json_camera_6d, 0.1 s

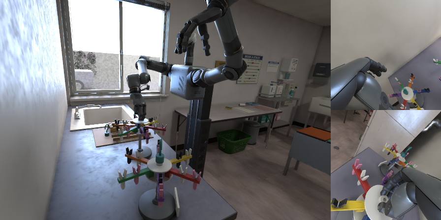R -137 41 908, -5 96 27, 40 27 -88, 14, tips 17 30 123, 25 60 125, 6 61 125, -14 43 56. L 96 -202 552, -6 96 28, 90 -7 44, 96, tips 17 13 122, 29 -106 123, 6 -107 125, -18 -107 121. Base. Camera 535, 6 -96 -28
{"right": {"position": [-0.137, 0.041, 0.908], "rotation": [0.913, -0.061, 0.404, 0.405, 0.265, -0.875], "gripper": 0.014, "thumb": [0.017, 0.030, 0.123], "index": [0.025, 0.060, 0.125], "middle": [0.006, 0.061, 0.125], "ring": [-0.014, 0.043, 0.056]}, "left": {"position": [0.096, -0.202, 0.552], "rotation": [-0.440, -0.281, 0.853, 0.896, -0.072, 0.439], "gripper": 0.096, "thumb": [0.017, 0.013, 0.122], "index": [0.029, -0.106, 0.123], "middle": [0.006, -0.107, 0.125], "ring": [-0.018, -0.107, 0.121]}, "base": [0.000, 0.000, 0.000]}

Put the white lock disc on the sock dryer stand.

{"right": {"position": [-0.138, 0.042, 0.908], "rotation": [0.913, -0.060, 0.404, 0.405, 0.265, -0.875], "gripper": 0.000, "thumb": [0.020, 0.049, 0.117], "index": [0.024, 0.049, 0.121], "middle": [0.006, 0.052, 0.121], "ring": [-0.013, 0.042, 0.057]}, "left": {"position": [0.096, -0.202, 0.552], "rotation": [-0.440, -0.281, 0.853, 0.896, -0.072, 0.439], "gripper": 0.096, "thumb": [0.017, 0.013, 0.122], "index": [0.029, -0.106, 0.123], "middle": [0.006, -0.107, 0.125], "ring": [-0.018, -0.107, 0.121]}, "base": [0.000, 0.000, 0.001]}
